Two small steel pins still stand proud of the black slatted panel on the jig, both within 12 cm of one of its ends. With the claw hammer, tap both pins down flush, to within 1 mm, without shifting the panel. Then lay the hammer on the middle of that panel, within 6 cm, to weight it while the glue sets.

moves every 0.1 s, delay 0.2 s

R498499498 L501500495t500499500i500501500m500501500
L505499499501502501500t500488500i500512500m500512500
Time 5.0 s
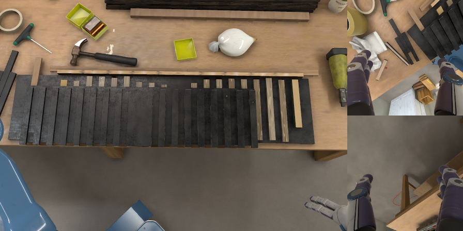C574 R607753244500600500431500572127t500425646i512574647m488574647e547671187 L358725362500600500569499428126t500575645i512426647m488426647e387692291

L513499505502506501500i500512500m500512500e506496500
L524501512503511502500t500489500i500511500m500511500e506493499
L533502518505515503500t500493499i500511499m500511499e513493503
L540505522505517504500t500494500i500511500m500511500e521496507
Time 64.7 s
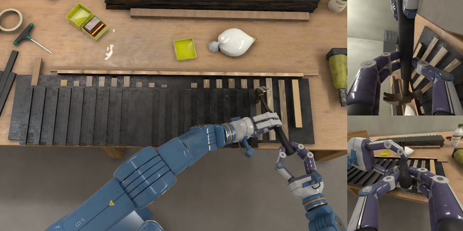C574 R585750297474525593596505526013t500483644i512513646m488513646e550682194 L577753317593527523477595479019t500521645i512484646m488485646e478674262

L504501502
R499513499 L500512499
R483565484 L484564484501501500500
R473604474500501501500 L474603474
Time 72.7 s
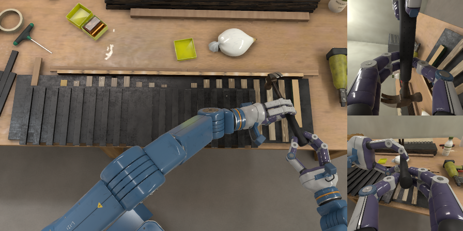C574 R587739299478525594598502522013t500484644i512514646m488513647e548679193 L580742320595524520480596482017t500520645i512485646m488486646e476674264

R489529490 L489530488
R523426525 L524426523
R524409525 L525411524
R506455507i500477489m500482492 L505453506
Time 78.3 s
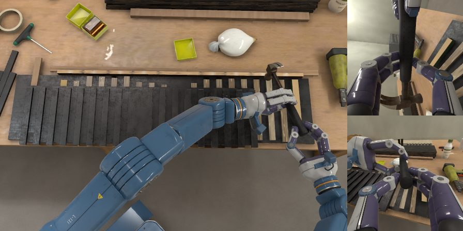C574 R587738306479524595598501521013t500484644i512514646m488513647e547681196 L581741327595523519480597483016t500519645i512486646m488487646e474676268

R467523474495501501500 L468526473496501501500
R470523476495501502500 L470524475496501501500
R478520483 L479521482497501501500
R487517490 L488516489498501501500
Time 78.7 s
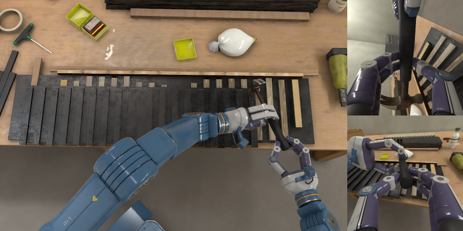C574 R575747296480530593598504520013t500484644i512513646m488513647e541674196 L569751317595526517479595477016t500519645i512486646m488487646e472673268

R494514495 L495512495
R497511498 L497509497
R498505499 L498504497
L498499497501500500500
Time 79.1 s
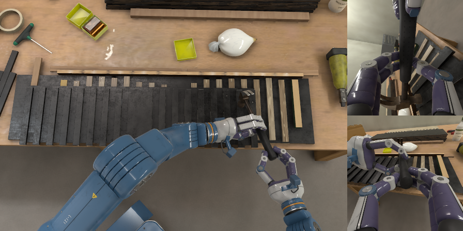C574 R570755292480532593598506519013t500484644i512513646m488513647e539674197 L563759312595527516477594474016t500519645i512486646m488487646e472674269

hold
hold
L499499498500500500500t500482492i500516493m500510496
Lt500494498i500506498m500503499
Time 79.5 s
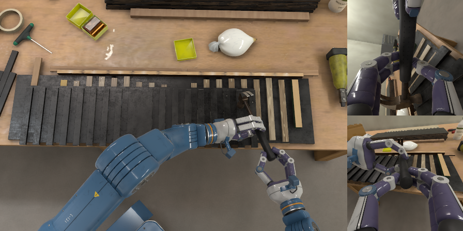C574 R569757291480532593598506520013t500484644i512513646m488513647e540675197 L563761312595527516477594474016t500519644i512486646m488487646e472676270

R498499499 Lt500501500i500499500m500499500
L498498498t500503500i500497500m500497500
Lt500504500i500496500m500496500
hold
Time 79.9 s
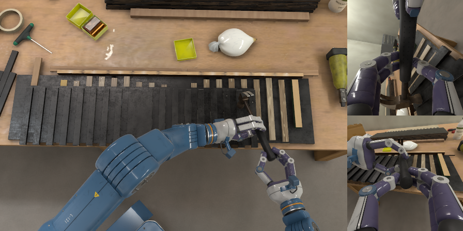C574 R569757291480532593598506519013t500484644i512514646m488513647e540676197 L563761312595527516477594474019t500521645i512484646m488485646e473676270

hold
Lt500499500i500497500m500495500
hold
Lt500499500i500497500m500496500
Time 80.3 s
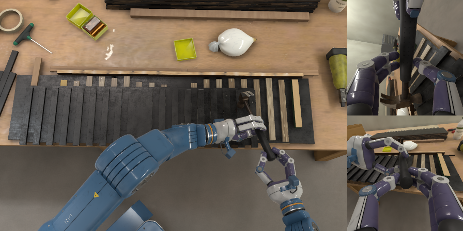C574 R569757291480532593598506519013t500484644i512514646m488513647e540676197 L563761312595527516477594474026t500524645i512481646m488482646e472675270

Lt500500501i500498501
L498499498500498501500
L497499497500496502500
L497498496500495502500t500501500
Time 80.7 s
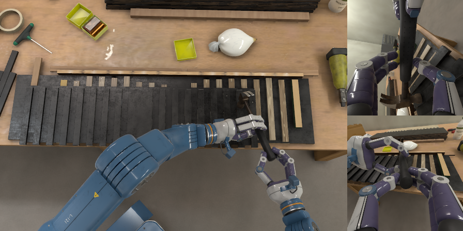C574 R569757291480532593598506519013t500484644i512514646m488513647e540676197 L563761312595527516477594474028t500523645i512478646m488478646e472675270

L497498496500496502500
hold
L498498498501499501500
hold
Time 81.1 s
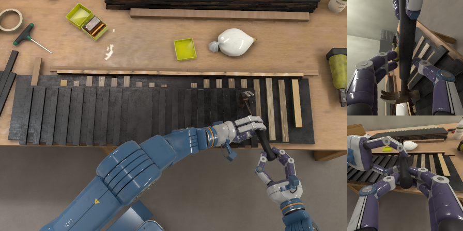C574 R569757292480532593598506519013t500484644i512514646m488513647e540676197 L562761312593530521476593473029t500524646i512477647m488477646e474673266

L499499498500500500500
hold
Lt500495500i500505500m500504500
hold
L499500499500501500500t500495500i500506500m500504500
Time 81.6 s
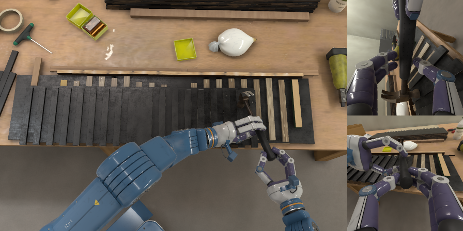C574 R569757292480532593598506519013t500484644i512514646m488513647e540676197 L562760312593531522476593473030t500524645i512477647m488477646e474673265

Lt500500499i500506500m500505500
Li500501499m500501500
L499499498t500490497i500508497m500506498
Lt500480492i500514494m500512495
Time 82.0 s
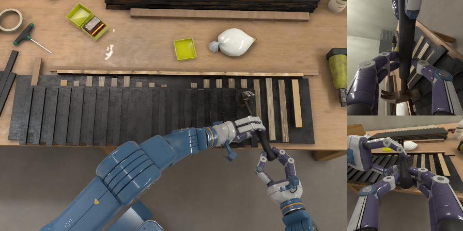C574 R569757292480532593598506519013t500484644i512514646m488513647e540676197 L562761312593531522475593473023t500521646i512481647m488481647e473673266

Lt500473488i500520491m500518492
Lt500475489
Lt500476489i500520492m500518493
hold
R499498499 L499498498
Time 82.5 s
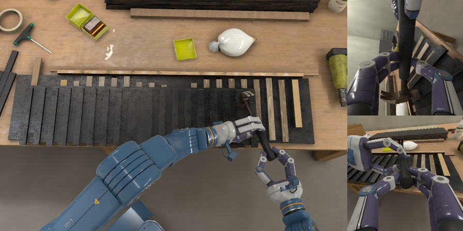C574 R569757292480532593598506519013t500483644i512513646m488513647e540676197 L562761312593531522475593473019t500518645i512482646m488482646e474673266

R499494499 L499494499
R498489501500500500500 L498488501500500499500
R496481508500499499500 L496480507500499499500
R495476516501499499500 L494473515501498498500
R493472523502498499500 L493468523502498498500
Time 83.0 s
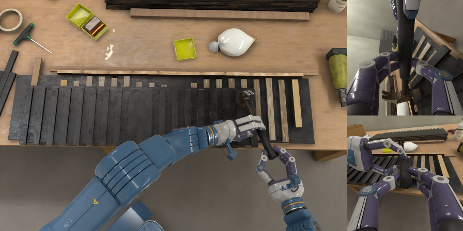C574 R570754292479532592598506520013t500483644i512513646m488513647e539675197 L562759312593531522475593473019t500519645i512482646m488483646e473672265

R493472528502498499500 L491468527502498498500
R493472529502498498500 L491468529503497498500
R493474527502498498500 L491470526503497498500
R493478522502498499500 L493474521502497498500
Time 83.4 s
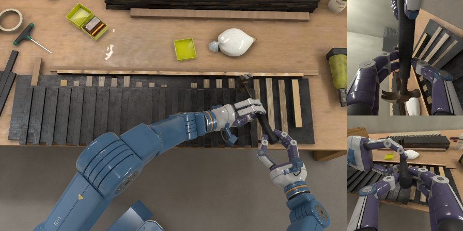C574 R568743303477531592597504523013t500483644i512513646m488513647e535674199 L560747323593528525478594473019t500519645i512482646m488483646e465668269

R494483515502499499500 L494481515
R496491507 L496488507
R497497501
hold
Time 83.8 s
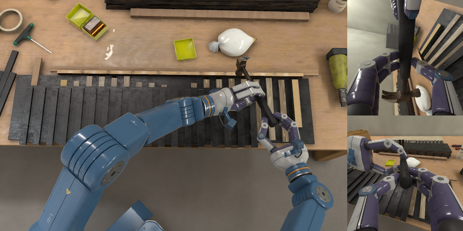C574 R567735312475529592596501526013t500483644i512513646m488513647e533675202 L558739332592527528481595474019t500519645i512482646m488483646e459666272

hold
R496507492501500501500 L496504491502499500500
R495514487 L495511486
R496512488 L495509488
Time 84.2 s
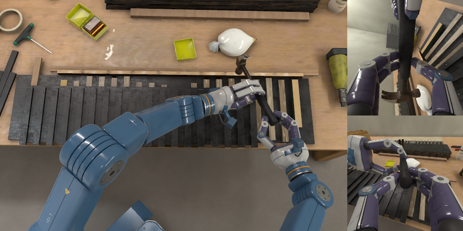C574 R567735312475529592597501526013t500483644i512513646m488513647e532675202 L558738332592526528481595475019t500519645i512483646m488483646e458665272

R494515489 L495512489
R483563469 L485560468
R475599453 L476598452
R492530486500500501500 L492530485
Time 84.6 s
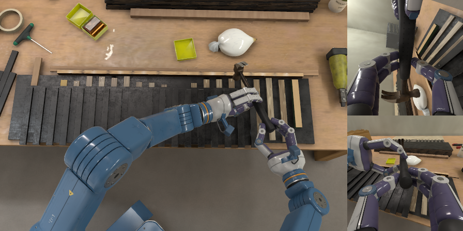C574 R565741308474528592596501526013t500483644i512513646m488513647e533675202 L556745327592526530481595476019t500519645i512483646m488483646e460666271

R515429534 L515430531m500520492
R513414536i500479490 L513416535t500479490i500521491m500522491
R501458513 L500455513t500477489m500518492
L498491500
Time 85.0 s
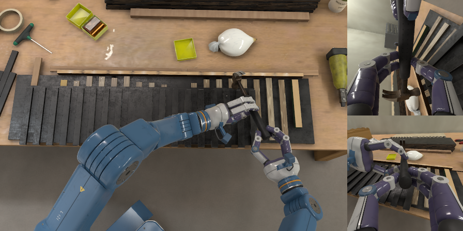C574 R565749306473528592596502527013t500483645i512513646m488512646e534678203 L556753325592526529481595476019t500519645i512482647m488483646e463670272

hold
R498512495 L498510495
R483563470501500501500 L483560469501500500500
R474599452 L473596451501499501500
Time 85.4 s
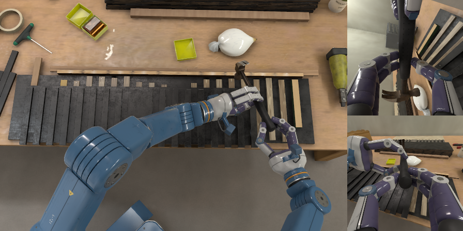C574 R566739309474528592596502527013t500483645i512513646m488512646e533675201 L558743329592527529480595475019t500519645i512482646m488483646e460666271

R493530486500500502500 L491530484
R517428534 L517429531
R514412536 L515415536t500479491m500522491
R500456513 L500453514t500477490i500520492m500517493
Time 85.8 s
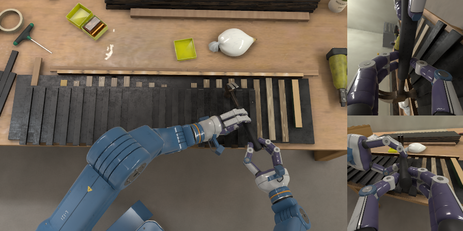C574 R564755303472527592596504528013t500483645i512513646m488513646e537682204 L554759322591528530479595476019t500518644i512482646m488483646e468674273

hold
hold
R487565471500500502500 L487563470500500501500
R474605450 L473602449501499502500
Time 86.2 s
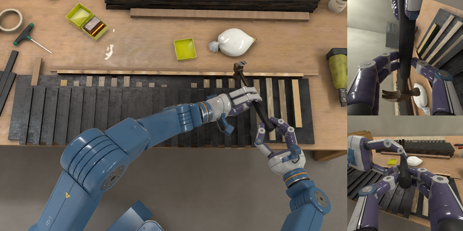C574 R565738309473528592596503528013t500483645i512513646m488512646e534676201 L556742328591527530480595476019t500519645i512483646m488483646e460665270

R490532483 L488533481m500520492
R515427532501500501500 L515429530500500501500
R515410537 L515413537t500480491i500521491m500522491
R502457515 L501454516t500477489m500517492
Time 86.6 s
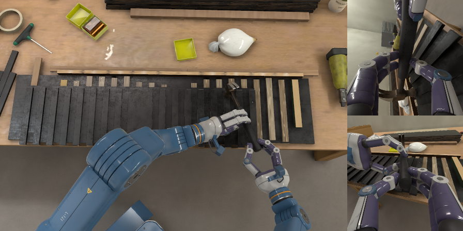C574 R563755302472527592596505528013t500483645i512512646m488512646e537683204 L554759321590530531477594476018t500518645i512482647m488483646e468673272

Rt500522490m500483492
L502498500
R498511494 L498509494
R483561468501499501500 L482559467501499500500
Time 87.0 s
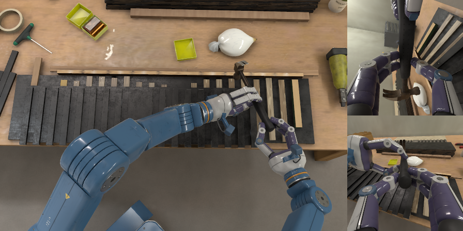C574 R565738309472527592596504528013t500482645i512512646m488512646e535677202 L556742328591529530478594475018t500519645i512483647m488484646e460665270

R473597449 L471596448501498500500
R493528485500499501500 L491528483
R517427534 L518429532
R515412537t500523488i500482492 L515415538t500480491m500521492
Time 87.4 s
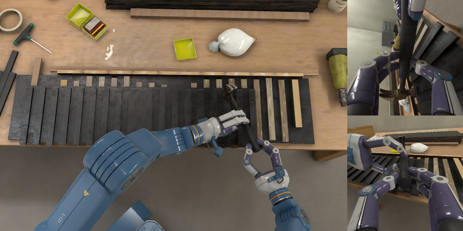C574 R560760298471527592595505529013t500482645i512512646m488512646e538683203 L551762318590529532478595476018t500518644i512483647m488483646e468673271

R500456514 L500453516t500477490m500516493
L497490500
hold
R501503497 L502501498
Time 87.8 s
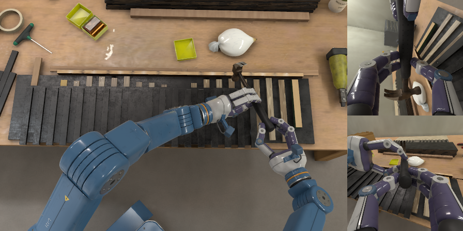C574 R565738309470527591595505530013t500483644i512513646m488512646e536677201 L556742328590530532478594475017t500518645i512483647m488485645e460664268

R499508486500502501500 L500506487500501500500
R500515473500503501500 L502514475500502500500
R505523462499503501500t500522490i500480491 L507522465500503501500
R508529459499503502500 L510528461499504502500
